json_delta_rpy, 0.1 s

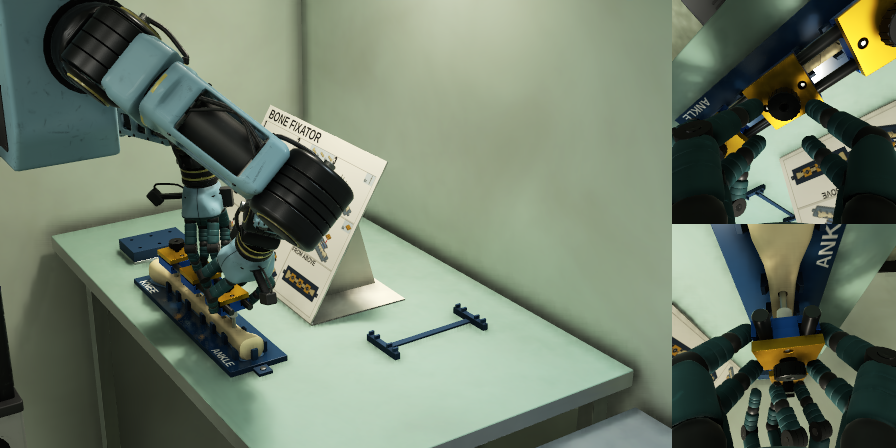R 301 -26 89, -4 59 -81, -100 -1 5, 48, tips 18 -31 131, 19 33 131, -19 29 130, -19 -28 130. L 311 62 115, 6 -4 -100, 60 80 0, 34, tips 18 25 131, 19 -25 131, -19 -25 131, -19 25 131. Base. Camera -315 -1367 795, 48 79 -37, 85 -52 0

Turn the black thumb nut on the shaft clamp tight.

{"right": {"grip": 0.30}, "left": {"position": {"x": 0.3, "y": 3.0, "z": -0.4}, "rotation": {"roll": 0.2, "pitch": -0.1, "yaw": 8.7}}}
